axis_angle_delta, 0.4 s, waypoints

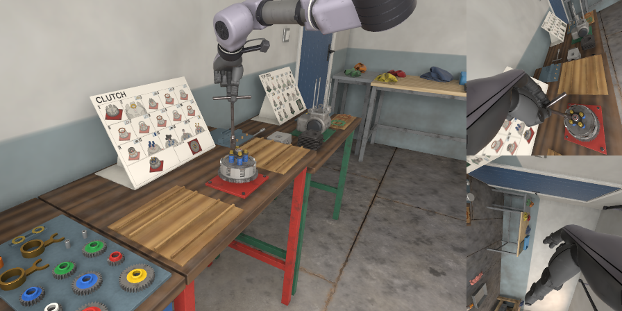R 642 -365 508, -59 -67 -45, 68 -71 16, 96, tips 15 -12 123, 26 105 124, 5 106 125, -16 106 122, -40 102 103. L 439 462 275, 0 0 -100, -81 58 0, 0, tips 15 -38 123, 21 -53 125, 5 -54 125, -11 -40 61, -27 -37 56. Base. Camera -246 1052 492, 69 -60 -40, -65 -76 2

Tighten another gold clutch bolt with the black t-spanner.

right position: 0.1 0.0 0.0; rotation: 0.60 0.67 0.44 0.9; thumb: 0.0 0.0 0.0; index: 0.0 0.0 0.0
left position: 0.0 0.0 0.5; thumb: 0.4 -2.7 -1.2; index: -0.1 1.6 -0.7; middle: 0.0 1.4 -0.7; ring: 0.0 -0.1 -0.4; little: 0.0 0.0 -0.2
base: 0.0 0.0 0.0
